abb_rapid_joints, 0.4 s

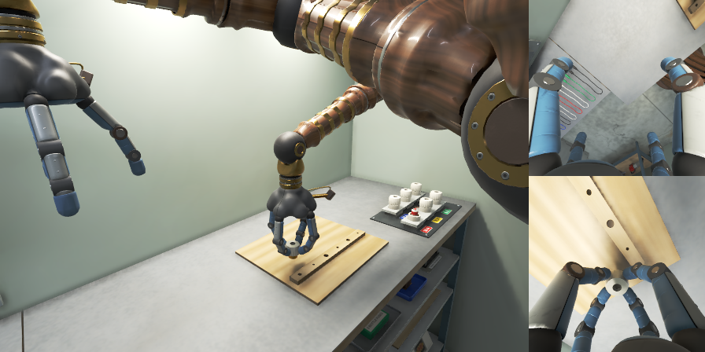R joints 26 96 -110 112 88 -69 -17, 580 -22 76, 0 0 -100, -20 98 0, 37, tips 0 -29 177, 29 0 177, 0 28 177, -28 0 177. L joints -31 108 78 108 -111 -95 10, 578 454 391, 0 0 -100, 0 -100 0, 195, tips 0 110 179, 110 0 179, 0 -110 179, -110 0 179. Torso joints 319. Base. Camera 95 468 501, 74 -61 -30, -65 -76 -5
T_ROB_R: MoveAbsJ [26.1,96.0,-110.0,111.6,88.1,-69.2,-16.6], vmax, fine, tool0;
T_ROB_R: g_MoveTo 37.1;
T_ROB_R: Set_thumb [0.0,-28.5,177.3];
T_ROB_R: Set_index [28.8,-0.3,177.3];
T_ROB_R: Set_middle [0.3,28.2,177.2];
T_ROB_R: Set_ring [-27.9,-0.3,177.3];
T_ROB_L: MoveAbsJ [-31.2,108.5,78.2,108.4,-111.1,-94.8,10.0], vmax, fine, tool0;
T_ROB_L: g_MoveTo 195.4;
T_ROB_L: Set_thumb [0.0,109.8,178.8];
T_ROB_L: Set_index [109.8,0.0,178.8];
T_ROB_L: Set_middle [0.0,-109.7,178.8];
T_ROB_L: Set_ring [-109.7,0.0,178.9];
Set_torso [319.3];
Set_base [0.0,0.0,0.0];

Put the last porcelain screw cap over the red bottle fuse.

T_ROB_R: MoveAbsJ [39.6,101.1,-108.4,122.0,89.7,-69.0,-38.5], vmax, fine, tool0;
T_ROB_R: g_MoveTo 22.4;
T_ROB_R: Set_thumb [0.0,-19.2,173.2];
T_ROB_R: Set_index [14.7,-0.2,171.0];
T_ROB_R: Set_middle [0.0,14.8,171.3];
T_ROB_R: Set_ring [-13.7,-0.5,170.3];
Set_base [0.1,0.0,0.0];
